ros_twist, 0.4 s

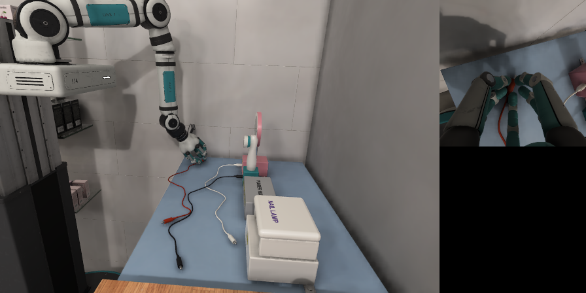R 469 383 24, 50 38 -78, 38 -90 -19, 22, tips 0 -19 147, 18 -6 146, 11 15 147, -11 16 146, -19 -6 146. Base. Camera 610 -741 467, -4 95 -32, 100 6 4

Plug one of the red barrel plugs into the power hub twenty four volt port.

twist: {linear: {x: 0.001, y: 0.000, z: -0.010}, angular: {x: 0.00, y: 0.00, z: 0.00}}
gripper: {position: 0.009}
thumb: {thumb_x: 0.000, thumb_y: 0.010, thumb_z: 0.000}
index: {index_x: -0.011, index_y: 0.002, index_z: -0.002}
middle: {middle_x: -0.007, middle_y: -0.009, middle_z: -0.003}
ring: {ring_x: 0.007, ring_y: -0.009, ring_z: -0.003}
little: {little_x: 0.012, little_y: 0.005, little_z: -0.002}
cmd_vel: {linear: {x: 0.000, y: 0.000}, angular: {z: 0.000}}
